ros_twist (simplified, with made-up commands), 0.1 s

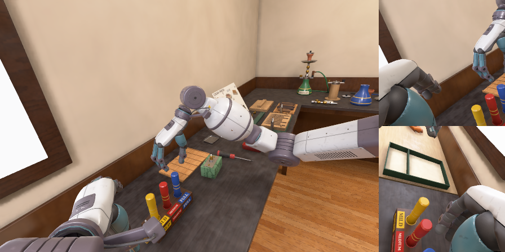R 746 -37 209, -1 -1 -100, 45 89 -1, 43, tips 21 26 153, 34 90 155, 9 90 155. L 646 228 265, 27 -37 -89, -86 32 -40, 119, tips 22 14 152, 30 -130 154, 6 -130 154. Base. Camera 327 346 592, 59 -70 -40, -79 -61 -10

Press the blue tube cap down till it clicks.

right_twist: {linear: {x: -0.009, y: -0.013, z: 0.112}, angular: {x: 0.00, y: 0.00, z: 0.00}}
right_gripper: {position: 0.053}
right_thumb: {thumb_x: 0.000, thumb_y: -0.041, thumb_z: 0.000}
right_index: {index_x: 0.000, index_y: 0.030, index_z: 0.000}
right_middle: {middle_x: 0.000, middle_y: 0.040, middle_z: 0.000}
left_twist: {linear: {x: 0.000, y: 0.000, z: 0.000}, angular: {x: 0.00, y: 0.00, z: 0.00}}
left_gripper: {position: 0.119}
left_thumb: {thumb_x: 0.000, thumb_y: 0.000, thumb_z: 0.000}
left_index: {index_x: 0.000, index_y: 0.000, index_z: 0.000}
left_middle: {middle_x: 0.000, middle_y: 0.000, middle_z: 0.000}
cmd_vel: {linear: {x: 0.000, y: 0.000}, angular: {z: 0.00}}
